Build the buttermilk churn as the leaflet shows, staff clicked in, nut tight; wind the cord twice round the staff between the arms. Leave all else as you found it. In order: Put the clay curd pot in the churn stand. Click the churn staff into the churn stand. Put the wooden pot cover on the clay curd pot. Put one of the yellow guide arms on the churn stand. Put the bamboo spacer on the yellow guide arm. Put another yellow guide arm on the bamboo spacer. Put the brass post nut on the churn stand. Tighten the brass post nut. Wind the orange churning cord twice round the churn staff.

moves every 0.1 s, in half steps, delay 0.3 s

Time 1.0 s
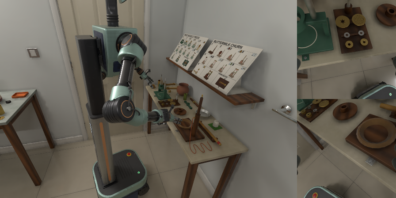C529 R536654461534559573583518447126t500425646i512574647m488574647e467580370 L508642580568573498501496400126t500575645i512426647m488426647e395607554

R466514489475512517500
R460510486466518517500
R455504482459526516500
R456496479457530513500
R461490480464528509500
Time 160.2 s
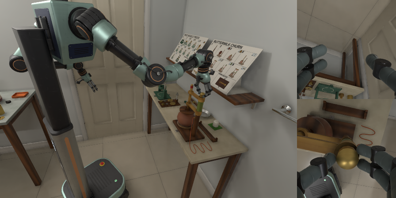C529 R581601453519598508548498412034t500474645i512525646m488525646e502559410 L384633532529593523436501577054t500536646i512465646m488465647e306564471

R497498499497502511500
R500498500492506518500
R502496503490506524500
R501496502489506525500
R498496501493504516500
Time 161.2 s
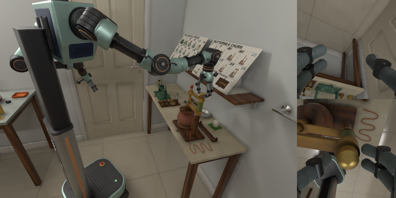C529 R581601454500600500544500410041t500471645i512528646m488528646e508550423 L385634532529593523436501577054t500536646i512465646m488465647e305564471

hold
hold
R495496498500456500500
R494496497500410500500t500508499i500493499m500493499
R495498496500392500500t500502500i500498500m500498500
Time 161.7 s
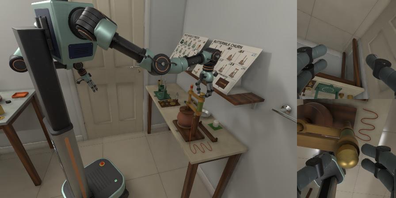C529 R581601454500600500544500410041t500471645i512528646m488528646e508550423 L384633532529593523436501577054t500536646i512465646m488465647e306564471

R496498498500392500500t500509499i500493499m500493499
R497498499502390499500t500498501i500501501m500501501
R499496498502392499500
R499496498500392500500
R496496498499392498500
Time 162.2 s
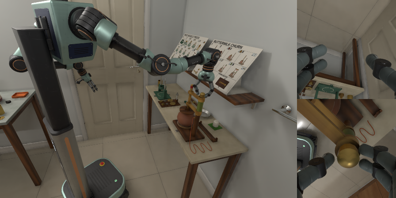C529 R581601453500600500595501470030t500477644i512523646m488524646e508550423 L384633532529593523436501577054t500536646i512465646m488465647e306564471

R497498499500388500500i500501500
R498498497500392500500
R499498498500390500500
R499498498500390500500
R498496501500390500500
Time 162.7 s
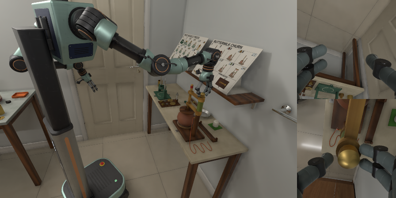C529 R581601453499600500577500564035t500473645i512526647m488526647e508550423 L384633532529593523436501577054t500536646i512465646m488465647e306564471

R497496499502390499500
R497498499502390499500
R499498498499390498500
R498498501499392498500
R498498501500394500500
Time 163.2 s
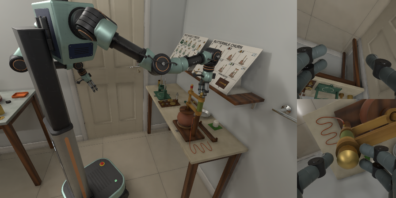C529 R581601453499600501487499599036t500473645i512526647m488526647e508550423 L384633532529593523436501577054t500536646i512465646m488465647e306564471

R498496501500392500500
R498496501500390500500
R497498502500390500500
R497498502500400500500
R498496501500436500500
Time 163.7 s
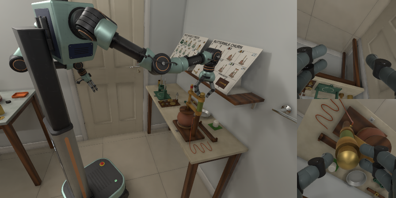C529 R582601453500600500409500542036t500473645i512526647m488526647e508549423 L384633532529593523436501577054t500536646i512465646m488465647e306564471

R497496499
hold
hold
hold
hold
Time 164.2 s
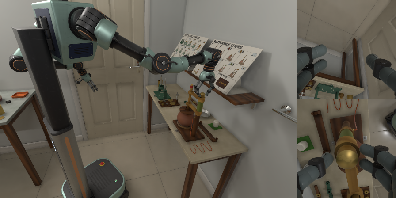C529 R582601453499600500401499485036t500473645i512526647m488526647e508549424 L384633532529593523436501577054t500536646i512465646m488465647e306564471

Rt500508500i500494500m500495500
Rt500510500
Rt500505500i500494500m500494500
Rt500499500i500494500m500494500
Rt500499500i500495500m500494500
Rt500514495i500491497m500491497
Rt500528488i500483493m500483493
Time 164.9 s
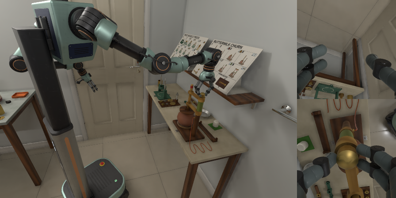C529 R582601453499600500401499486024t500479646i512520647m488521647e508549424 L385633532529593523436501577054t500536646i512465646m488465647e306564471

Rt500536480i500477488m500477488
Rt500533482i500478489m500478489
Rt500531483i500477489m500477489
Rt500532483i500476489m500476489
Rt500533482i500475489m500475489
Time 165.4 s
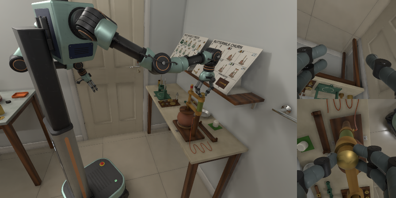C529 R582602453499600500401499486019t500482645i512517646m488518646e508549424 L385633532529593523436501577054t500536646i512465646m488465647e306564471

hold
R495496498499522498500
R495496498499562498500
R495496498500592500500
R495496498500604500500
R493496499499604498500
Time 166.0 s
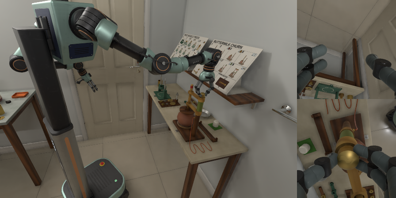C529 R582602453500600499400500505019t500482645i512517646m488518646e508549424 L385633532529593523436501577054t500536646i512465646m488465647e305564471

R493496499499604498500
R493496499500604500500
R493496499498604501500
R494496501498604501500
R494496501498606501500
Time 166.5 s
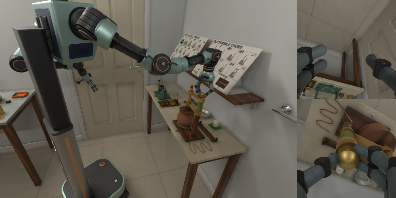C529 R582602453499600500447500585019t500482645i512517646m488518646e508550423 L385633532529593523436501577054t500536646i512465646m488465647e305564471

R494496501499606498500
R494496501499604498500
R494496501498606501500
R495496503498606501500
R495496503498604501500
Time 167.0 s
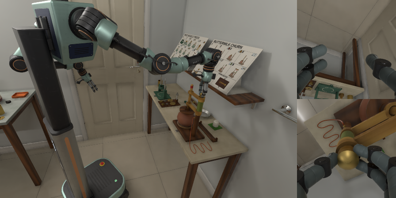C529 R581602453499600500538501593019t500482645i512517646m488518646e508550423 L385633532529593523436501577054t500536646i512465646m488465647e305564471

R495496503499602498500
R495496503500606500500
R497496502498604501500
R497496502498604501500
R497496502498602501500
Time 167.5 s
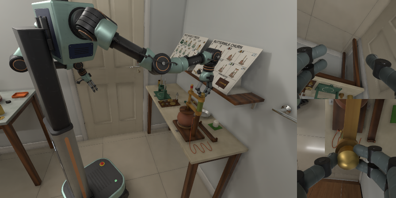C529 R581602453498600500598502522019t500482645i512517646m488518646e508550424 L385633532529593523436501577054t500536646i512465646m488465647e305564471

R497496502500604500500
R498496501500606500500
R498496501500604500500
R498496501498606501500
R497496499498602501500
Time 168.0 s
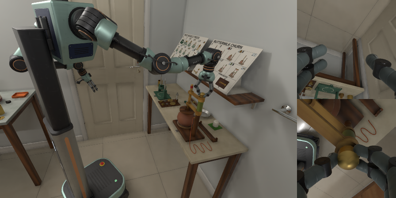C529 R581602454499600501575502433019t500482645i512517646m488518646e508549424 L385633532529593523436501577054t500536646i512465646m488465647e306564471

R497496499500602500500
R497496499500604500500
R497496499500604500500
R497496499500604500500
R496496498500604500500
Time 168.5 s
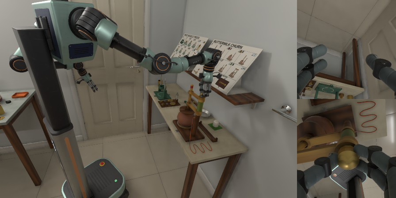C529 R582602454499600501488501401019t500482645i512517646m488518646e508549424 L385633532529593523436501577054t500536646i512465646m488465647e306564471

R496496498498582501500
R496496500498542501500
hold
hold
Rt500526488i500480492m500480492
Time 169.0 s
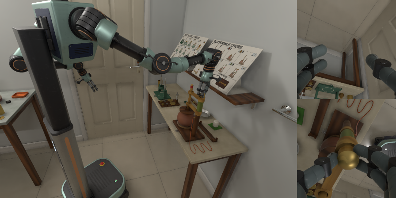C529 R582602453499600500424499436019t500482645i512517646m488518646e508549424 L385633532529593523436501577054t500536646i512465646m488465647e305564471

Rt500509497i500493498m500493498
Rt500499500i500501500m500501500
R496496500t500498500i500502500m500502500
Rt500498500i500503500m500503500
Rt500497500i500504500m500504500
Rt500495500i500505500m500504500
Rt500496500
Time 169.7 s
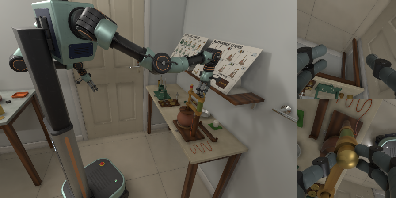C529 R582602453499600500423499436025t500478645i512520647m488520646e508549424 L384633532529593523436501577054t500536646i512465646m488465647e305564471

Rm500502500
hold
R497498499501494497500
R497496499502458499500
R497496499500420500500
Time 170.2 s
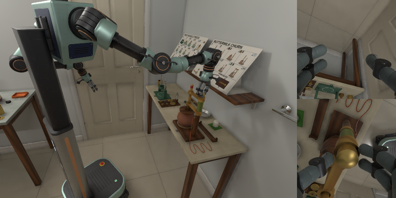C529 R582602453499600500423499436034t500474645i512525647m488525647e508549424 L384633532529593523436501577054t500536646i512465646m488465647e306564471

R496496500500400500500
R497498502502398499500
R496498500502396499500
R496498500502396499500
R496498500502394499500
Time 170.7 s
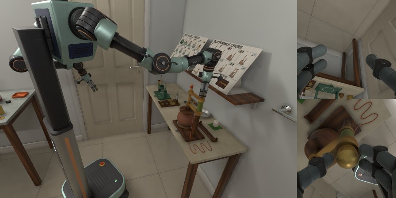C529 R582602454499600501480501402034t500474645i512525647m488525647e508549424 L384633532529593523436501577054t500536646i512465646m488465647e306564471

R496496500502396499500
R495496498500396500500
R495498498500398500500
R496498500503396501500
R497498499503396501500
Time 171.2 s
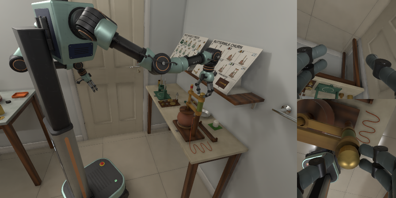C529 R581602454499600501569502428034t500474645i512525647m488525647e508549424 L384633532529593523436501577054t500536646i512465646m488465647e306564471

R496496498502396499500
R496496498502396499500
R496498498500398500500
R496498498500396500500
R497498499502396499500
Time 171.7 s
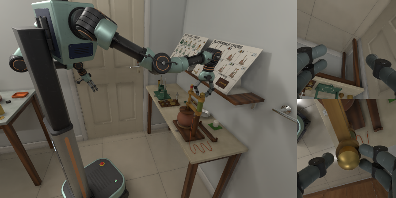C529 R581602454497600501599502514034t500474645i512525647m488525647e508549424 L384633532529593523436501577054t500536646i512465646m488465647e306564471

R499496498502396499500
R498496497502398499500
R496496498502398499500
R497498499502394499500
R499498498500394500500
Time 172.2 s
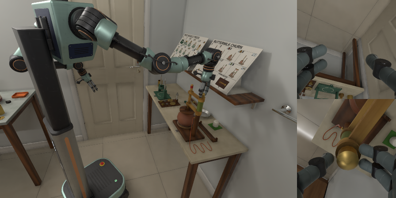C529 R581602453498600500546501589034t500474645i512525647m488525647e508549424 L384633532529593523436501577054t500536646i512465646m488465647e306564471

R499498498500398500500
R498498501502396499500
R498498501502396499500
R499496498500396500500
R499496498500396500500
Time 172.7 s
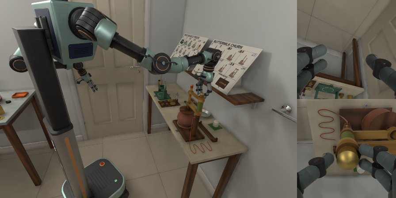C529 R581602453499600499454500589034t500474645i512525647m488525647e508549424 L384633532529593523436501577054t500536646i512465646m488465647e306564471

R498498501502398499500
R498498501502396499500
R497496499502402499500
R497496499500440500500
R497498499500476500500
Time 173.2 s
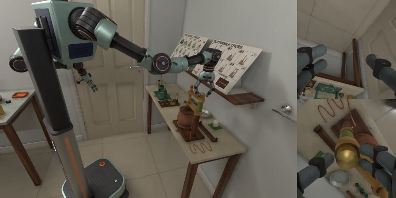C529 R582602453500600500401500514034t500474645i512525647m488525647e508549424 L384633532529593523436501577054t500536646i512465646m488465647e306564471

hold
hold
Rt500504500i500496500m500496500
Rt500505500i500495500m500495500
Rt500505500i500495500m500495500
Rt500505500i500495500m500495500
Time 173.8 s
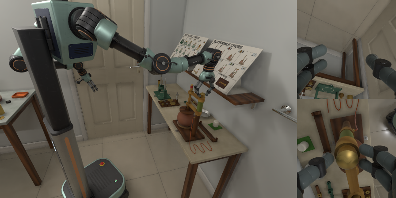C529 R582602453500600500401500487033t500475645i512524647m488524647e508549424 L384633532529593523436501577054t500536646i512465646m488465647e306564471

Rt500502500i500495500m500495500
Rt500506498i500496499m500495499
Rt500519492i500487495m500486495
Rt500530484i500478490m500477489
R496496500500506500500t500532482i500476489m500475488
R496496500500542500500t500532482i500475489m500474488
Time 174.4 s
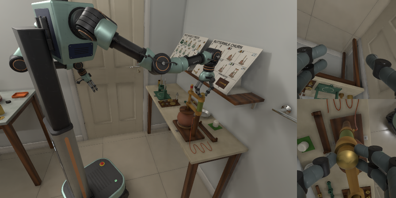C529 R582602453500600500401500487022t500479646i512518647m488519647e508549424 L384633532529593523436501577054t500536646i512465646m488465647e306564471

R495496498500580500500
R495496498500600500500
R495496498500604500500i500476489
R493496499498604501500
R493496499498606501500
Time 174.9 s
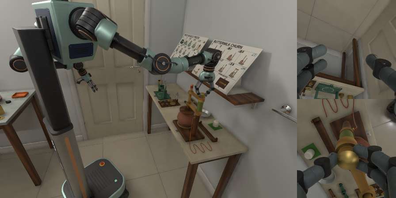C529 R582602453499600500403499525019t500481644i512517646m488518646e508549423 L385633532529593523436501577054t500536646i512465646m488465647e305564471

R493496499500604500500
R493496499499604498500
R494496501497604499500
R494496501498604501500
R494496501500604500500
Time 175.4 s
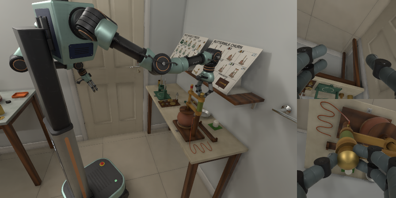C529 R581602453499600500465499594019t500482644i512517646m488518646e508550423 L385633532529593523436501577054t500536646i512465646m488465647e305564471

R494496501500604500500
R494496501500604500500
R495494503500604500500
R495494503498602501500
R495496503498606501500
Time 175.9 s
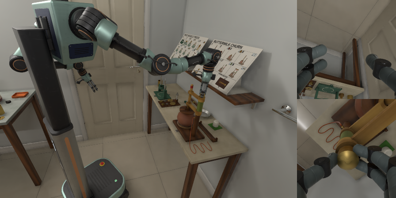C529 R581602453499600500557500582019t500482644i512517646m488518646e508550423 L385633532529593523436501577054t500536646i512465646m488465647e305564471

R497496502500604500500
R497494502500604500500
R497494502500602500500
R497496502498604501500
R497496502498606501500
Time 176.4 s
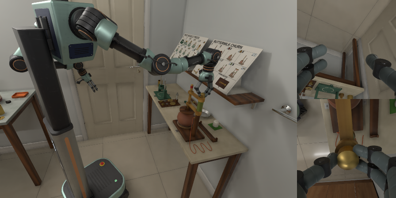C529 R581602453499600501600501502019t500482644i512517646m488518646e508550423 L385633532529593523436501577054t500536646i512465646m488465647e305564471

R497494502500606500500
R498494501500604500500
R497496499500604500500
R497496499500604500500t500529485i500478490m500475489
R497494499500604500500t500525488i500481492m500479491
